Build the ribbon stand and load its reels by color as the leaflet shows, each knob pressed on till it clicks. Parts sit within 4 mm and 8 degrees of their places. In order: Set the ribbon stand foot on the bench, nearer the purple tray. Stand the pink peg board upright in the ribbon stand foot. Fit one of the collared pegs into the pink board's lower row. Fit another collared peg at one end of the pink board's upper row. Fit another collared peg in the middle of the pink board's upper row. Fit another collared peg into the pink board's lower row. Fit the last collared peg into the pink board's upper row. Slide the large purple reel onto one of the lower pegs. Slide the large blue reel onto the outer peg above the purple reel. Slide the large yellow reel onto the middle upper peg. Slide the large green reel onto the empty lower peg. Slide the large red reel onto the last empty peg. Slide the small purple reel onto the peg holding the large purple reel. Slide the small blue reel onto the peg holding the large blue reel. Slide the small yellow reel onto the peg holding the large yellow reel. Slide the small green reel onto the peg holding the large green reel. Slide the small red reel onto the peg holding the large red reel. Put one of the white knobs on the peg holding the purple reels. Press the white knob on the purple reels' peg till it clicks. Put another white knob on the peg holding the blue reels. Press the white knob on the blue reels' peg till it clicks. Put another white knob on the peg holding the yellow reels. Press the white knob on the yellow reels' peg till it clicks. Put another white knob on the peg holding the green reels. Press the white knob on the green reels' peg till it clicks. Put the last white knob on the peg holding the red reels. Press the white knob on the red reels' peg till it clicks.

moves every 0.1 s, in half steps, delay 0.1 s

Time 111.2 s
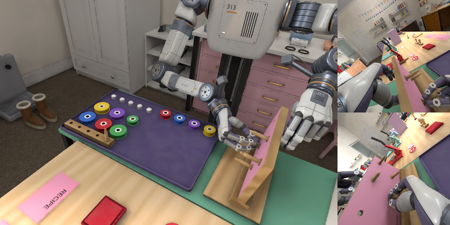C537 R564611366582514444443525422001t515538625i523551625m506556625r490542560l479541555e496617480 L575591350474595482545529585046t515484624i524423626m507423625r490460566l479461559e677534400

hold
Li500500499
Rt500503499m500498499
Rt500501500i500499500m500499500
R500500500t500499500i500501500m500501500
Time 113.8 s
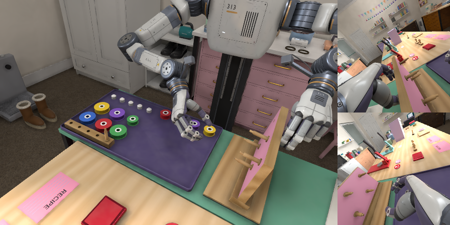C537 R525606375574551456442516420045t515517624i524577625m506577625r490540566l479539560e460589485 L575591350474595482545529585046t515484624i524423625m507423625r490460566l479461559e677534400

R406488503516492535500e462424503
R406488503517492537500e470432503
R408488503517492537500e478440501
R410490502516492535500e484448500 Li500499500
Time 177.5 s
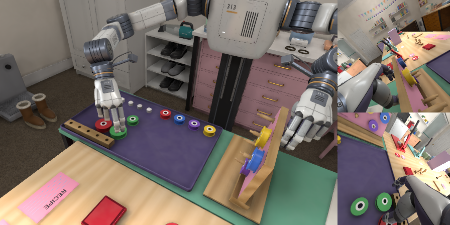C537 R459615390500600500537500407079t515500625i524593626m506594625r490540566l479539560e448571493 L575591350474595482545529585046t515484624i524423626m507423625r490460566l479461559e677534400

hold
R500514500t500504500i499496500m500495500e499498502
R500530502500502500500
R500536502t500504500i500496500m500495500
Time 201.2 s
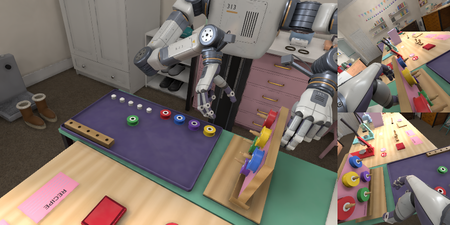C537 R542598393556574464421535450076t515501625i524592626m506592626r490540566l479539559e480597468 L575591350474595482545529585046t515484624i523422625m507423625r490460566l479461559e677534400

R473514518524502533500e486446464
R473514518524502533500e477430464
R472514519524504531500e478426466 Li501500500
R472514519524504531500e484424467
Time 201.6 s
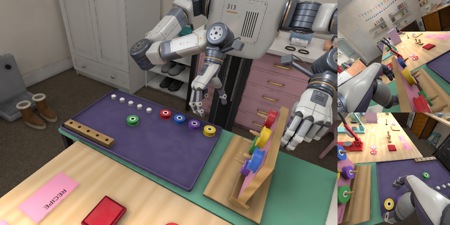C537 R536602397535590476413522456076t515501625i524592626m506592626r490540566l479539559e477587461 L575591350474595482545529585046t515484624i523422625m507423625r490460566l479461559e677534400

R473516518522504532500e486416466
R473518517522502532500e488404466
R473524517521502530500e497414470 Li500501500
R477532516520504526500e505438476
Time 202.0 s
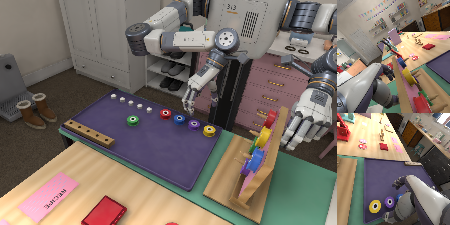C537 R529606401513599490408508461076t515501625i524592626m506592626r490540566l479539559e473569454 L575591350474595482545529585046t515484624i524422625m507423625r490460566l479461559e677534400

R482538512515502521500e510458481
R489540507509502512500e511472485
R495530503506500507500e508482490
R499514502502500501500e505490495
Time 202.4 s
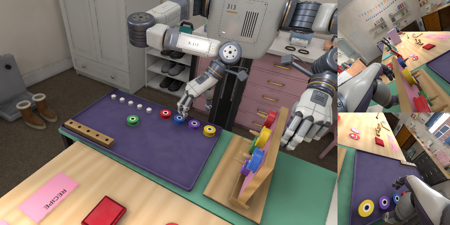C537 R526614404500600499407500463076t515501625i524592626m506592626r490540566l479539559e475559450 L575591350474595482545529585046t515484624i524423625m507423625r490460566l479461559e677534400

R500504500
hold
R500500500
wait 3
R500516500t500510500i500489500m500489500e503496497 Li500499500
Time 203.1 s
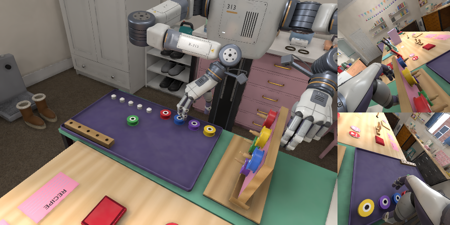C537 R526615404500600500407500463076t515501625i524592626m506592626r490540566l479539559e475558449 L575591350474595482545529585046t515484624i524423625m507423625r490460566l479461559e677534400

R502530501e503488495
R502536501t500510500i500489500m500489500e506484492
R502532500t500502500i500496500e510478489 Li500500501
R500528500t500502500i500498500
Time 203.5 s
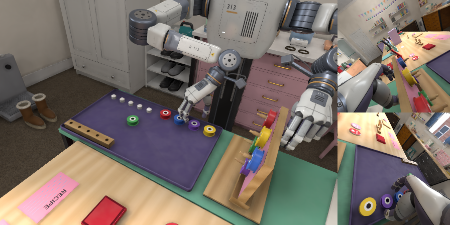C537 R526620404500600500407500463056t515511625i524581626m506582626r490540566l479539559e476556449 L575591350474595482545529585046t515484624i524423625m507423625r490460566l479461559e677534400

R500524500t500502500
R499526502
R500522500i500498499m500498499
R500512500t500501500i500499500m500500499 Li500500499
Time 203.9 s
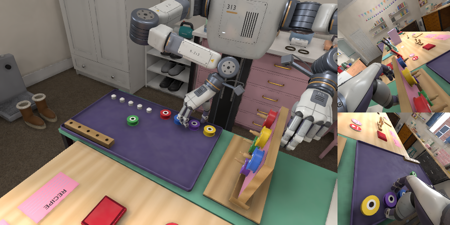C537 R526625404500600500407500463052t515513625i524580626m506580626r490540566l479539559e477557448 L575591350474595482545529585046t515484624i524423626m507423625r490460566l479461559e677534400

hold
Ri500501500m500501500
hold
Rt500505500i500495500m500496501
Ri500495500m500495500
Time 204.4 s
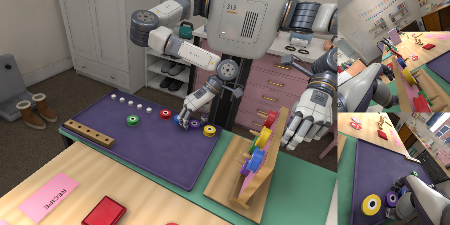C537 R526627404500600500407500463050t515514625i524579625m506579625r490540566l479539559e477558448 L575591350474595482545529585046t515484624i523423625m507423625r490460566l479461559e677534400

Rt500505499m500495500
Rt499505500i500495500m500494500
Rt499505500m500495500
Ri500496500m500495500
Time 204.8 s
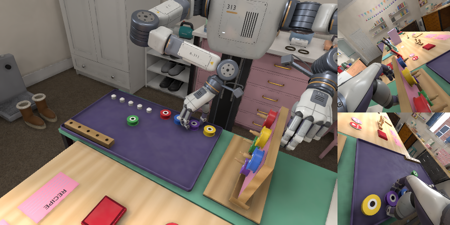C537 R526627404500600500407500463038t515520625i524573625m506573626r490540566l479539559e477558448 L575591350474595482545529585046t515484624i523423625m507423625r490460566l479461559e677534400

Rt500502500i500499500m500499500
Rt501506499i500498500m500497499r500500499l500500499
Rt501511497i499496499m500496498r500500497l500500497
Rt501512497i499495499m500495498l501500497
Rt501513498i499493499m500493498r500500497
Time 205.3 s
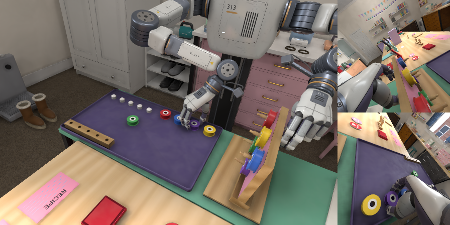C537 R526627404500600500407500463036t515521625i524572626m506572626r490540565l479539558e477557448 L575591350474595482545529585046t515484624i523423625m507423625r490460566l479461559e677534400

Rt501512498r500500497l501501497
hold
Rr500500497
R500496500r500500497l500500498 Li501499500
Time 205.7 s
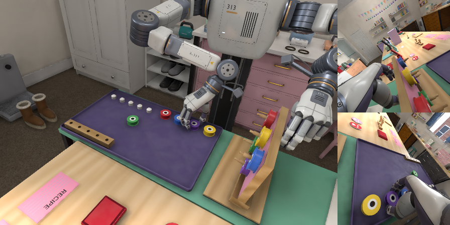C537 R526627404500600500407500463035t515521624i524571626m506571625r490540561l479540555e477558448 L575591350474595482545529585046t515484624i523423625m507423625r490460566l479461559e677534400

R500478500e501472496
R500456498500500498500e501444494
R500444490494500493500r500501498l500501498e490446502
R500446482490500484500e475464516
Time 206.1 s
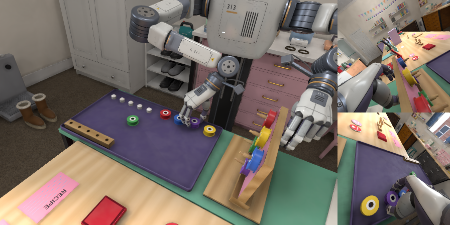C537 R526622404500600500407500463035t515521624i524571626m506571625r490540559l479540553e477552447 L575591350474595482545529585046t515484624i524422625m507423625r490460566l479461559e677534400

R498458474484498477500
R497474470482498473500r499501499l500501499 Li500501500
R496484466479496470500e458522539
R498490464479496470500
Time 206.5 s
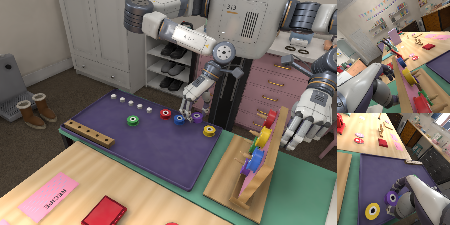C537 R526614399515598490408510462035t515521624i524571626m506571625r490541557l479541551e471548452 L575591350474595482545529585046t515484624i524422625m507423625r490460566l479461559e677534400

R498494464479496470500r500502499
R498494464478498468500
R498494464476498469500 Li499500500
R498496464476498469500
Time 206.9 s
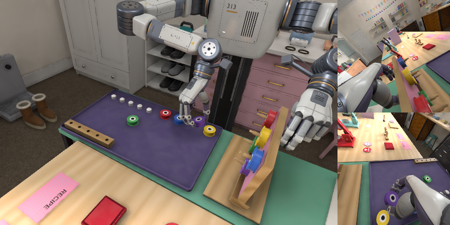C537 R527612391536590476413523457035t515521624i524571626m506571625r490543556l478541551e464553459 L575591350474595482545529585046t515484624i524423625m507423625r490460566l479461559e677534400

R498496464476496469500
R498496464478496468500
R498496464478498468500e481530533
R500496463478498468500e486528528
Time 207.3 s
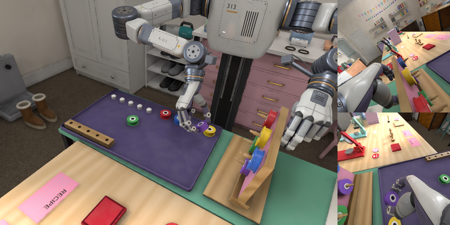C537 R527610383555575464420535450035t515521624i524571626m506571625r490543556l478541551e459559467 L575591350474595482545529585046t515484624i523423625m507423625r490460566l479461559e677534400

R499496461476498469500e490534527 Li501501500
R499496461476496469500e493534524
R498498464476496469500
R500498463478496468500
